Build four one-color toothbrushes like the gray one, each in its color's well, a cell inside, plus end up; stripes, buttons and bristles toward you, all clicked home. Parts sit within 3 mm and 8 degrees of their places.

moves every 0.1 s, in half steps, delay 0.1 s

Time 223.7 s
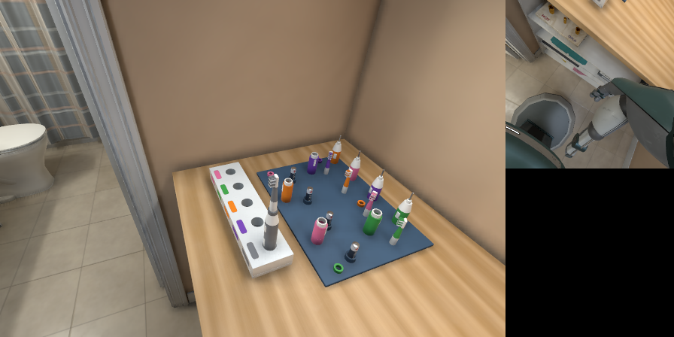C537 R422590256444582488580557517096t515488623i521606624m504606625e348497237

hold
B500500503
B501500511
B503500523
B505500536
B506500546
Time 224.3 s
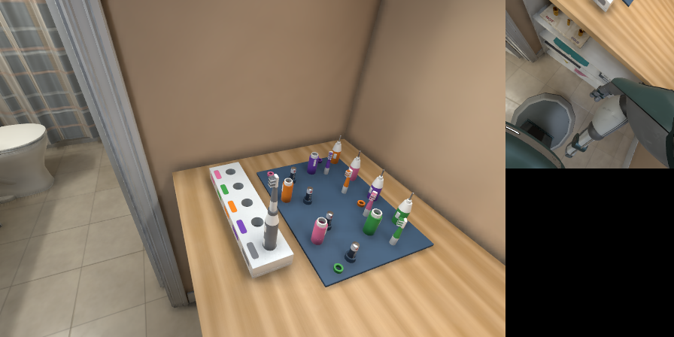C537 R422590261445582485579557522096t515488623i521606624m504606625e350497237

B507500555
R499500501 B508500562
B509501569
B510501574
B510501577
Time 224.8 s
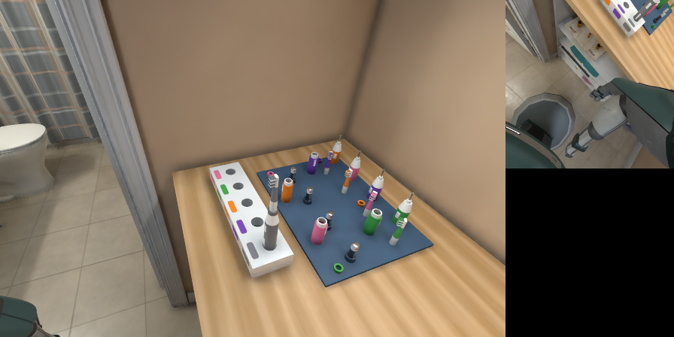C537 R418590279450582472572557540096t515488623i521606624m504606625e354497238

B510501578
B510501578
B510501576
B509501572
B508501566
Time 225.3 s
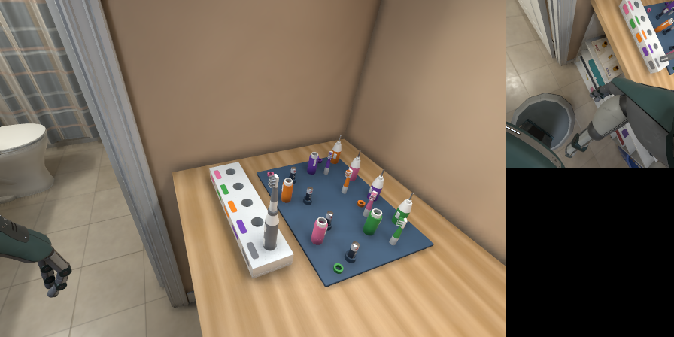C537 R408590299460582459557557559096t515488623i521606624m504606625e358497241

B507501558
B507501550
B505500541
B504500530
B502500519
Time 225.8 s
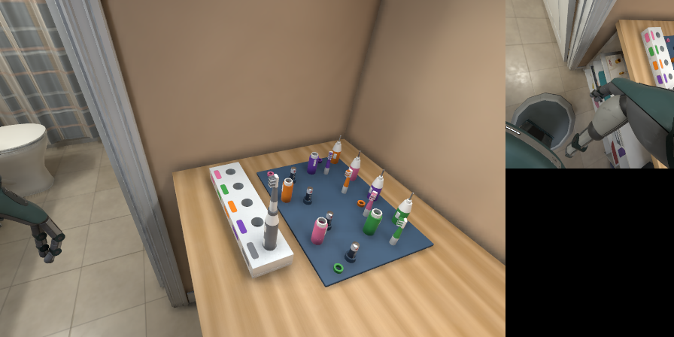C537 R400590308467582453547557567096t515488623i521606624m504606625e360497244

B502500508
R503500500 B507500503
B519500503
B532500506
B544501508
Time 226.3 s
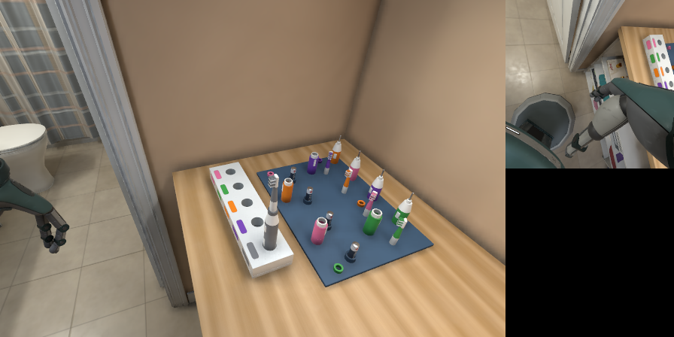C537 R402590316469582452544557569096t515488623i521606624m504606625e365497250

B553501510
B559501510
B562501510
R500500500 B561501511
B557501511
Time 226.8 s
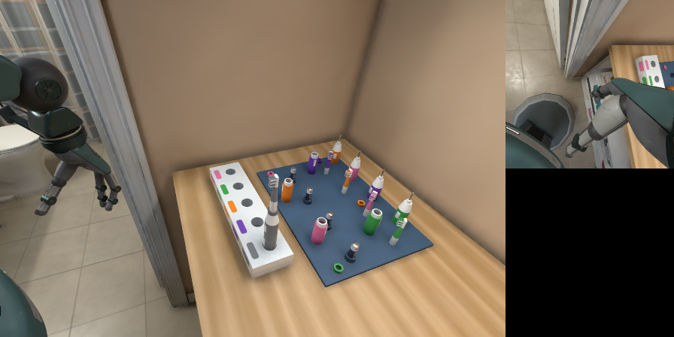C537 R416590345471582450541557571096t515488623i521606624m504606625e381497277

B551500510
B541500507
B529500506
B515500504
hold
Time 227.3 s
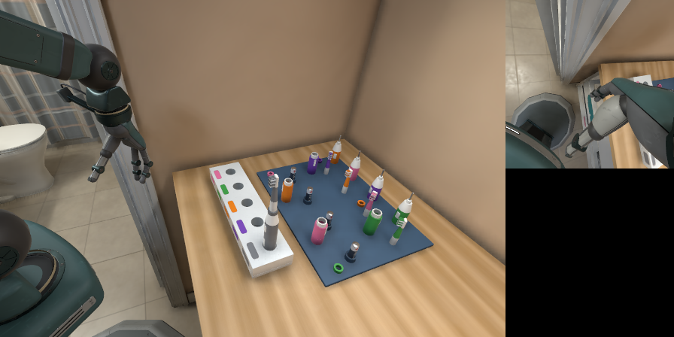C537 R424590363472582450539557572096t515488623i521606624m504606625e391497294

hold
hold
hold
hold
hold
R520498507501504499500t500505501i500495501m500494500
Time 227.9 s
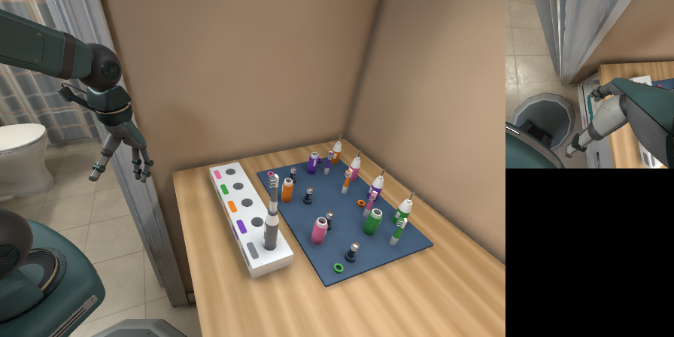C537 R424590362473582450539557572096t515488623i521606624m504606625e391497294

R545496516503508497500t500512501i500488501m500488500
R571496526505508497500i500486501m500488500
R590494532508506494500t500513500i500489500m500488500
R600494535511502491500t500512500i500489500m500488500
R604492536511498488500t500513500i500489500m500488500
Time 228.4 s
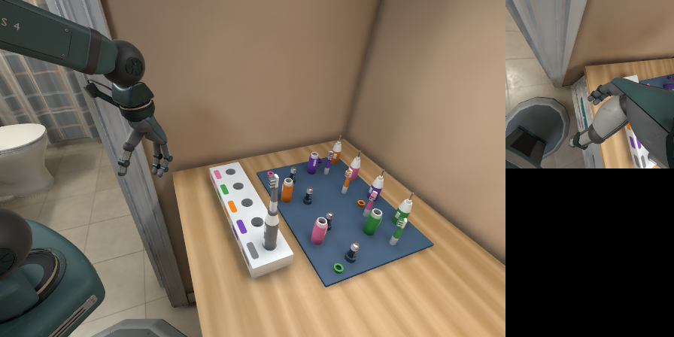C537 R440589369473585455545552572072t515503624i521590626m504591625e396495305

R603492535510494485500t500513500i500489500m500488500
R604492534512490484500t500511500i500489500m500488500
R604492534512488481500t500509500i500495500m500495500
R603494535511486478500t500502500i500494500m500495500
R601494537511482475500t500502500i500497500m500497500
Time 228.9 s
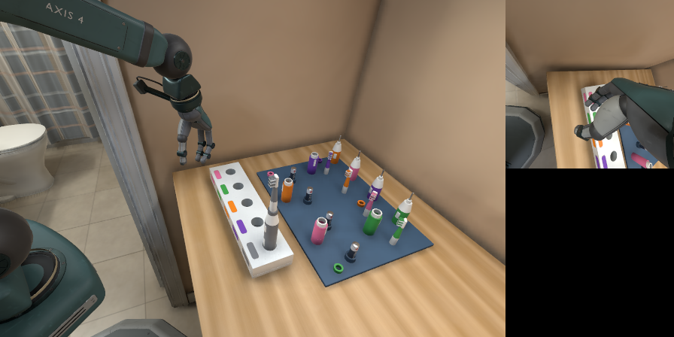C537 R465588379486591462546540579041t515519624i521575626m504575625e405496315

R600492535511480472500t500503499i500495499
R601492534510480471500t501518496i500487497m500493498
R600492535510480471500t500505499i500496499m500498499
R600494535508482470500t500497501i500504501m500501500
R600494535508482467500
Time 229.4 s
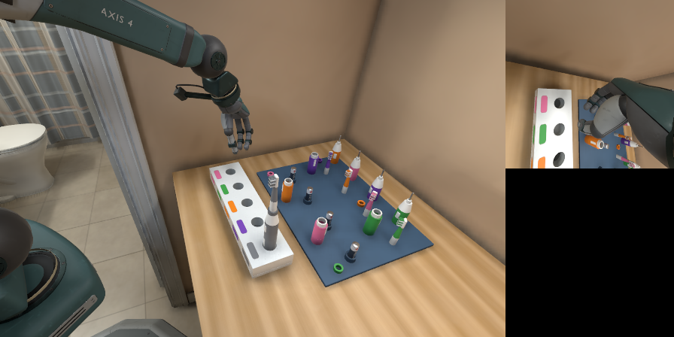C537 R495586391516594471538521590023t516529623i521565624m504569624e418499325

R598494537506482466500
R597494538506482466500
R597496538504484466500
R598496537502486467500
R594500536503490470500
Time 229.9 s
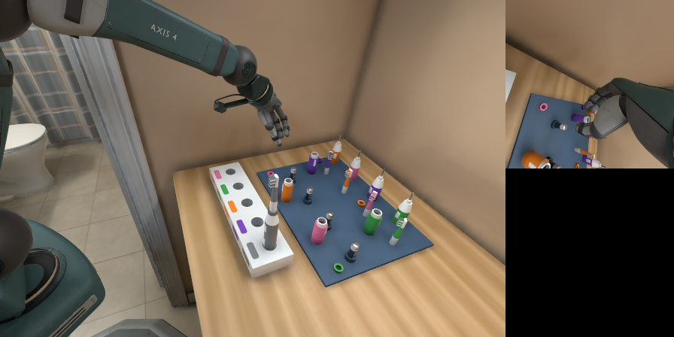C537 R523584402547586481528506596035t515522624i521572626m504572625e430505333

R584506532503492476500
R556522521502494480500
R529534510501496487500
R510524504
R503510503
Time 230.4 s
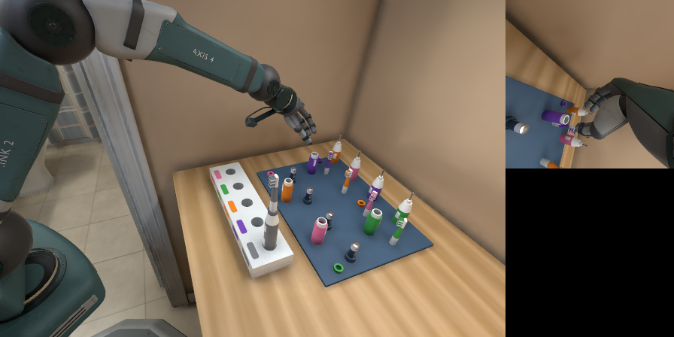C537 R539589408561578485523501597035t515522624i521572626m504572625e438511338

hold
hold
R511504491500502500500
R520512483500504500500
R519524485500504500500
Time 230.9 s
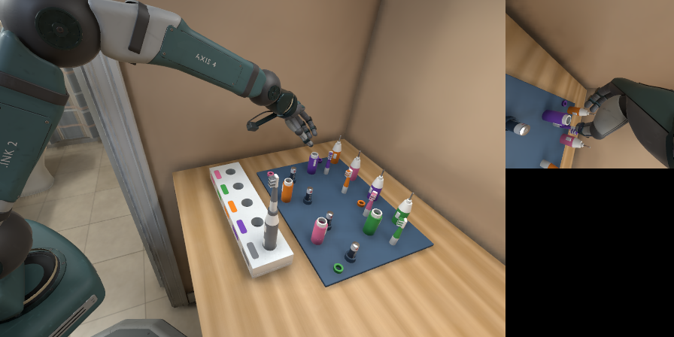C537 R540590407562577485523500597035t515522624i521572626m504572625e439512338

R509530492
R503520497
R501508499
hold
hold
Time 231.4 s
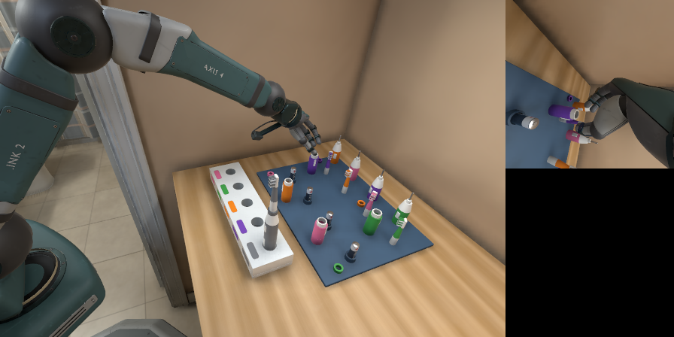C537 R543595405561577484525500597035t515522624i521572626m504572625e441514339

R500512500
R500524500
R500534500
R500536500t500505500i500494500m500496500
R500530500
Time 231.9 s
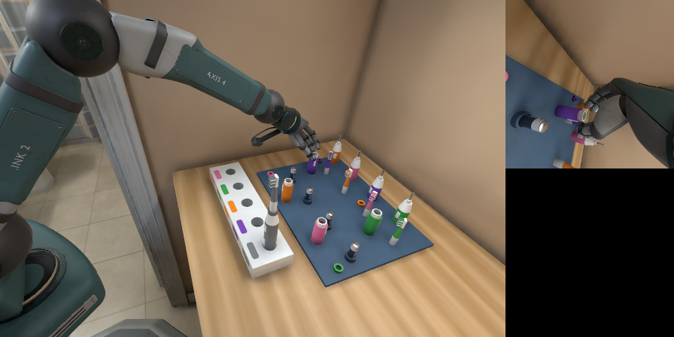C537 R543601405561577484525500597033t515523624i521571626m504571625e443516340

R500522500t500505500i500494500m500496500
Rt500504500i500494500m500496500
R500504500t500504500i500494500m500496500
Rt500499500i500499499m500496500
Ri500500499m500495500
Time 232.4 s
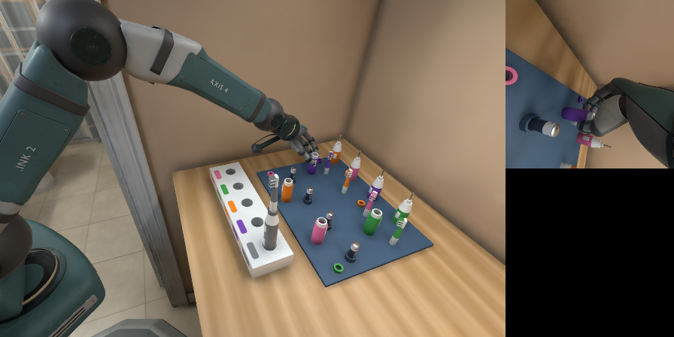C537 R543604405561577484525500597023t515527625i521564626m504565625e444516341

Rt500504499i500495499m500501500
Rt501510498i500492499m500501500
Rt501508499i500494500
R500498497i500495499m500499499
R497482492t501505499
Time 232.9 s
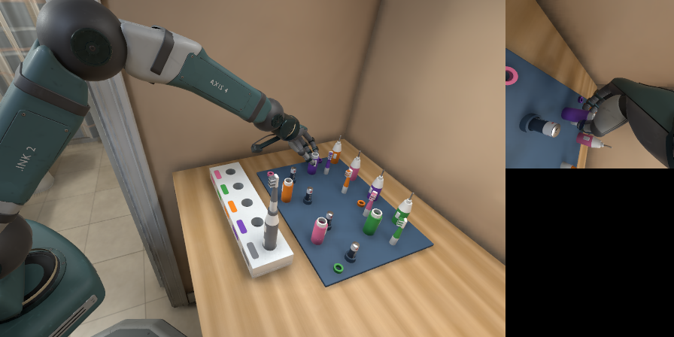C537 R543604405561577484525500597022t515528625i522563626m504566625e444516341

R491466484500502500500i499495498
R477452463500504500500
R464448441500506500500
R455448428500506500500
R450450424500506500500t501507499
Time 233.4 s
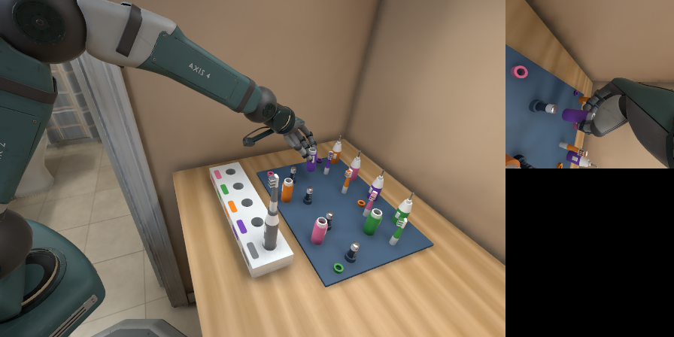C537 R536592393561577482528500596022t515527625i521563626m504565625e434507332

R452452422500508500500t501508498i500494498
R452454422499508501500
R449460419499508501500
R446466417499510501500
R441476418500510500500
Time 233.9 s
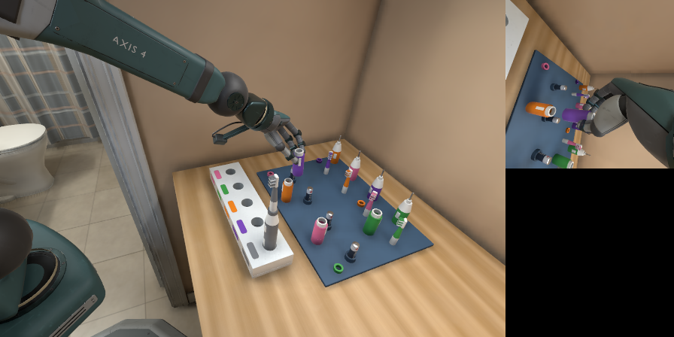C537 R521581372560577478535500594021t515528624i522563625m504565625e415497317

R439486419500510500500
R434502420499510501500
R433518425499510501500
R444542437499508501500
R456560450499506501500
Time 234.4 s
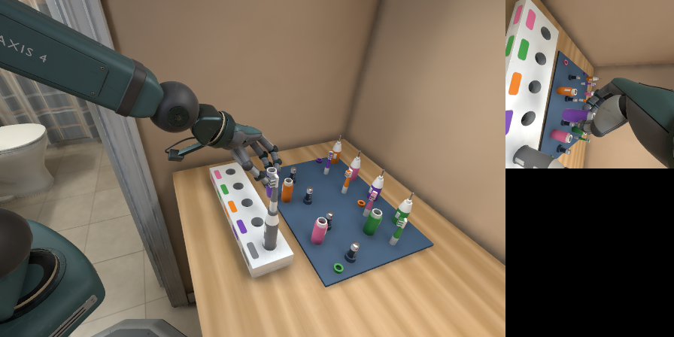C537 R504584352558577473543499590021t515528624i522563625m504565625e396495307

R474562469499504501500t502506499m500499500
R489550485t502507499
R497528495t502506499
Rt501505499i499495499
hold
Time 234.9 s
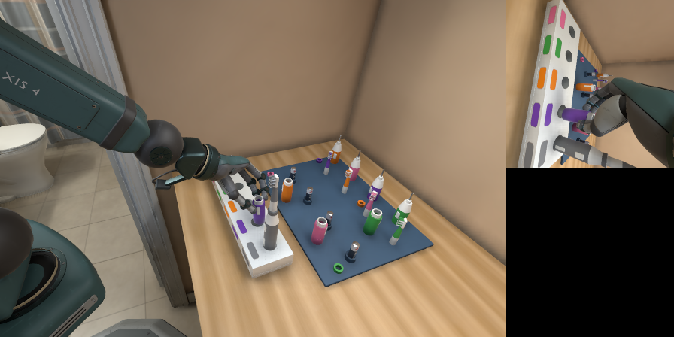C537 R501594348557577472544500590021t515528625i521563626m504565625e398495308

hold
R503500503502502507500
R503498505502504513500
R502500504502504510500
R500504503
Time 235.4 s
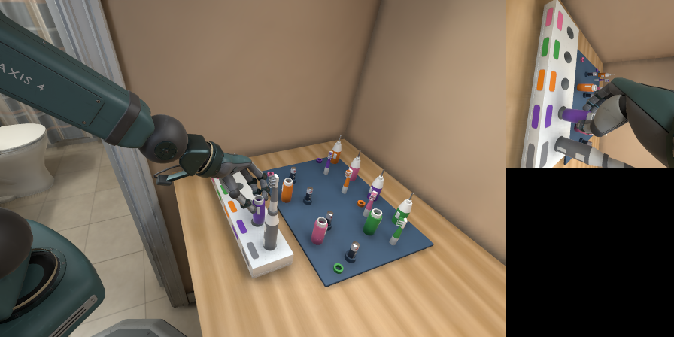C537 R501594349551581471546502589021t515527625i521563626m504565625e399495309

R500508500
R500510500
R500510500
R500512500
R500516500
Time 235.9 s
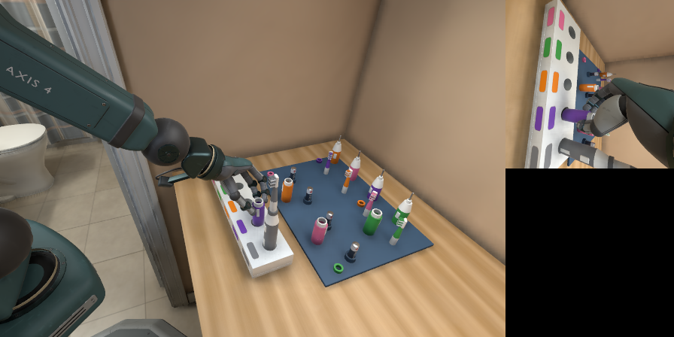C537 R501597349551581471547502588022t515527625i521563626m504565625e401495310

R500520500
R500522500
R500522500
R500518500
R500512500
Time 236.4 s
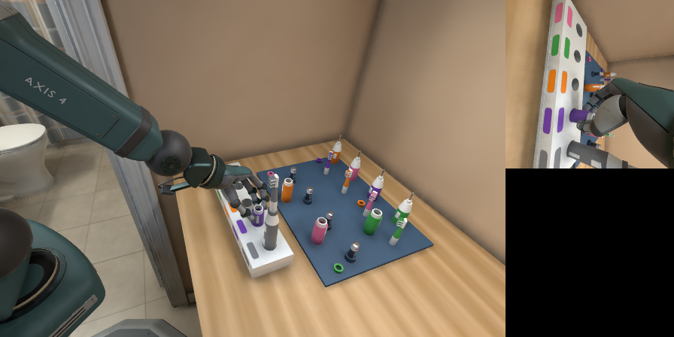C537 R501602349551581471547502588022t515527625i521563626m504565625e405496311

R503504500505510510500
R506498500511520521500
R506496500514524523500
R506496500515526522500
R506498500517528520500
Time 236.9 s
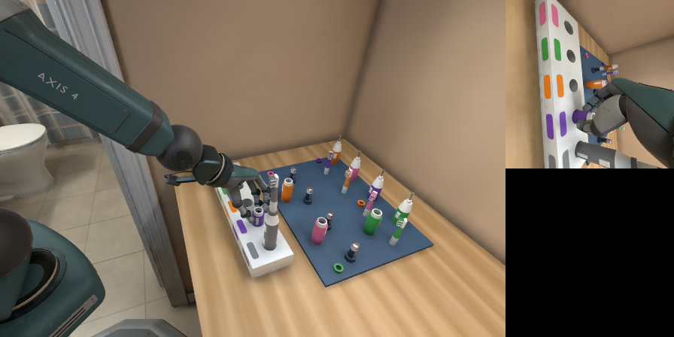C537 R501603349535589472558502581021t515527625i521562626m504565625e407496312

R507498498517528517500
R505498497517528517500
R505498497516530515500t499505499
R505498497516530515500
R505498497518530513500
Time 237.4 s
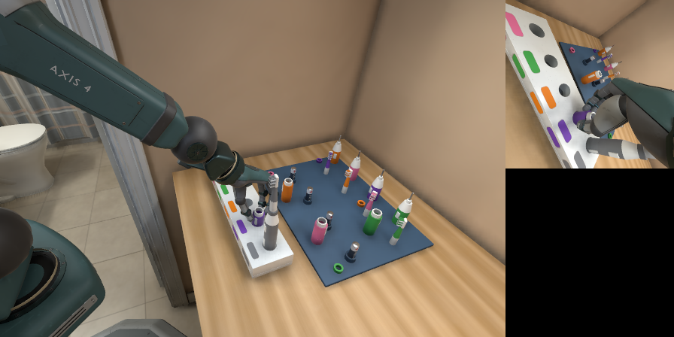C537 R502603349511598481579503561020t514528624i521561626m504565625e410496313

R504500496518530510500
R504500496518530510500
R504500496518530510500
R504500496517530507500
R502498494519532506500
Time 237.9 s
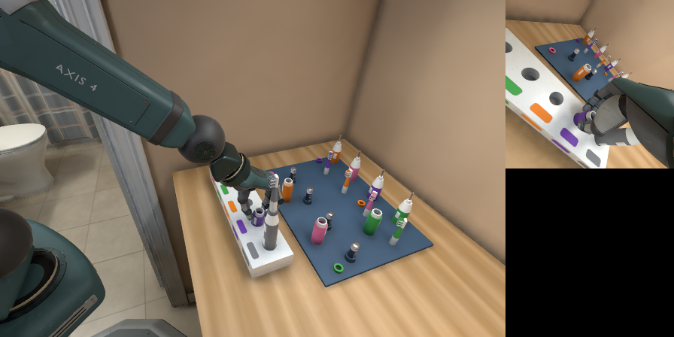C537 R503603349498600497593503536020t514528624i521561625m504565625e411496313

R501498493520532504500t502504499i500497499
R501500493520532504500
R501500493519530503500
R501500493520530502500
R500500494520528502500
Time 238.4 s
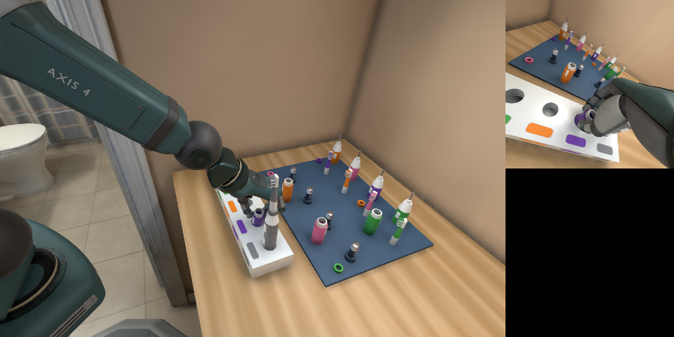C537 R503603348496599517600503508020t515528624i521561625m504565625e410496312

R501500496513518501500
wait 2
Rt501505499
Rt501504499
Rt500501500i500499500m500499500
Rt500499500i500501500m500501500
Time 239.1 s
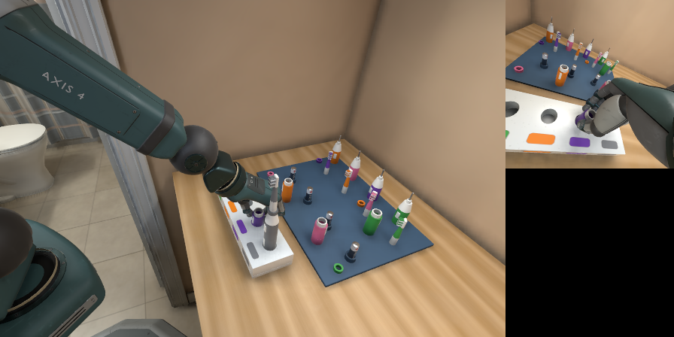C537 R503603348497597522600503500020t515528624i521561625m504565625e410496312

Rt500497500i500503500m500504500
Rt500495500i500505500m500506500
Rt500494500i500511500
Rt500497500i500508500
R499500501
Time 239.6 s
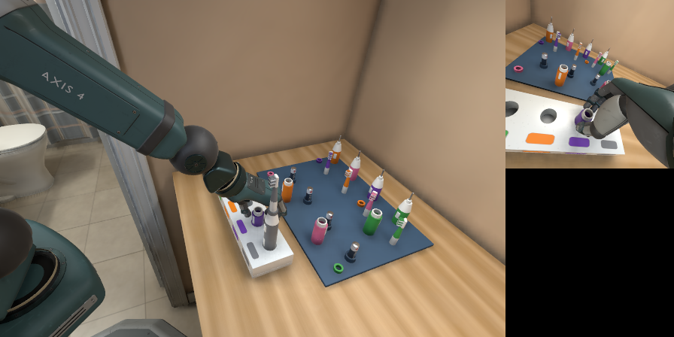C537 R503602348497597522600503500034t515522624i521571626m504571625e410496312

R499498501
R502484504500498500500
R509468511499496499500
R522464530494486498500
R534468549489476498500
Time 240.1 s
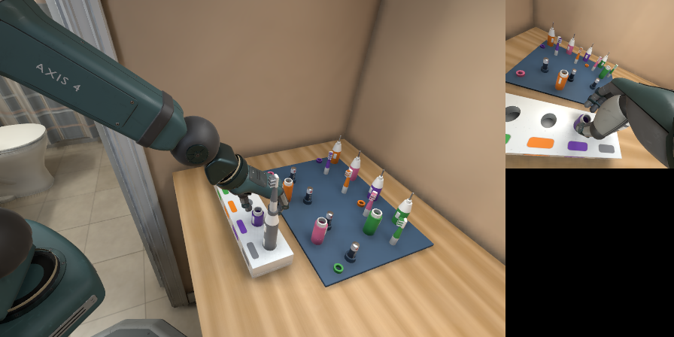C537 R505597351497598520600502505034t515522624i521572625m504571625e409496312

R539476556486472498500
R539482556487472497500
R536484556486472495500
R537486557487470494500
R539492559487472494500
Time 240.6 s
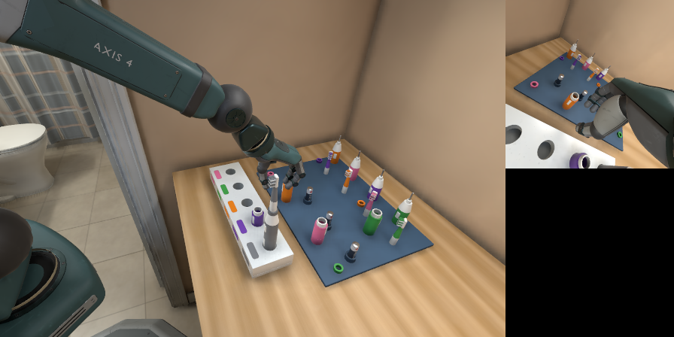C537 R515592365497600506595501532034t515522624i521572625m504571625e419498317

R539502559490474494500
R531516544494482495500
R517524526497490497500
R506518511
hold
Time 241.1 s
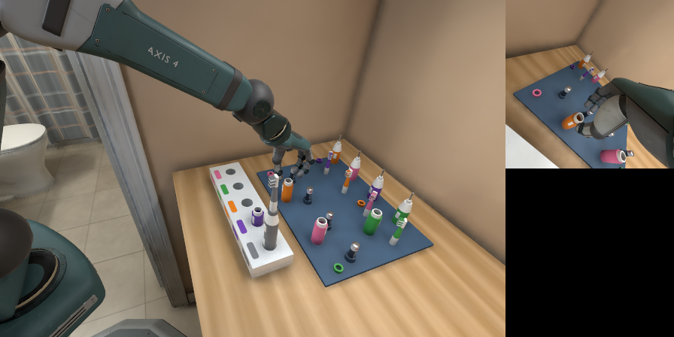C537 R522595374500600500589501545034t515522624i521572625m504571625e428502323

hold
hold
R499510501
R499522501
R500530500
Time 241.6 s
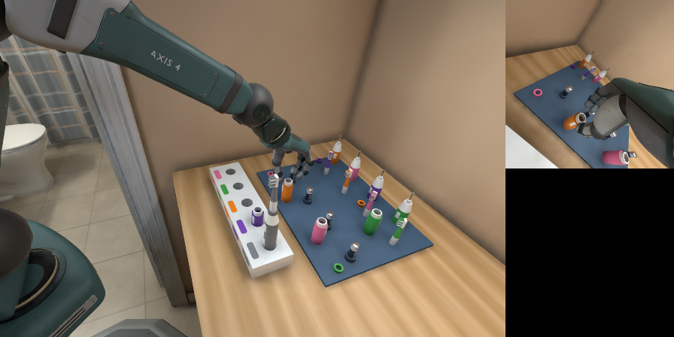C537 R522598375500600500589500545034t515522624i521572625m504571625e429502324

R499532499t500506500i500495500m500495500
R499526499
R500518500i500494500m500495500
R500510500t500504500i500494500m500495500
R500504500t500504500i500494500m500495500
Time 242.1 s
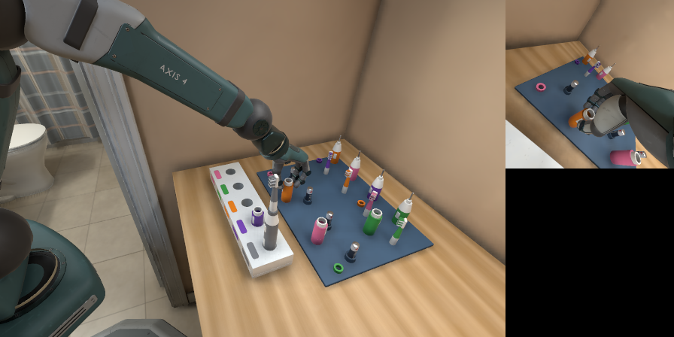C537 R522604374500600500589500545023t515528624i521565626m504566625e431504325

Rt500499500i500499500m500495500
Rt500503499i500498499m500500499
Rt501508498i499496498m500500499
Rt501507498
Rm500499500
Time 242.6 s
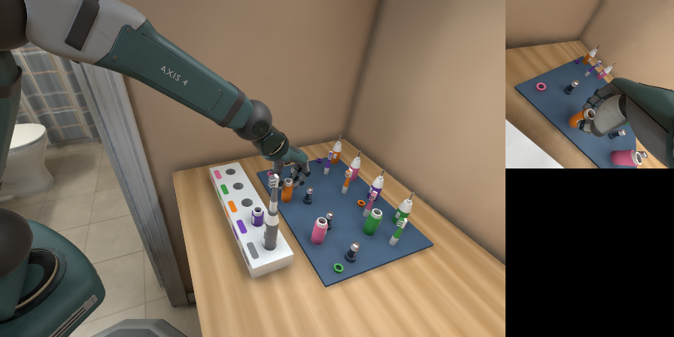C537 R522604374500600500589500545021t515529624i521564625m504564625e431504325

R500498500t500504499i500496499
R499482499
R493464496
R472452489
R451446480
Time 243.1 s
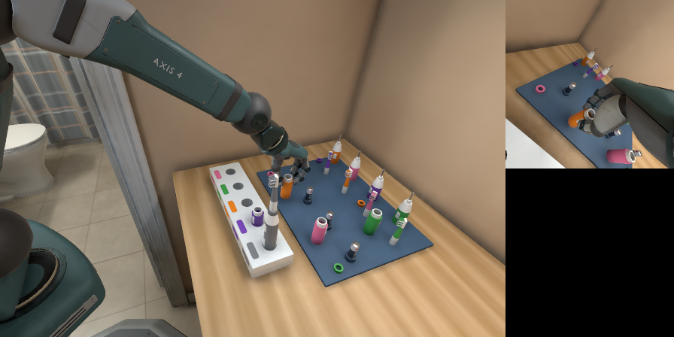C537 R519598373500600500589500545021t515528624i521564625m504564625e426501322

R432454471
R420468466500498500500
R420484466t500506499m500498499
R427498470
R448514480t501507499i500495499
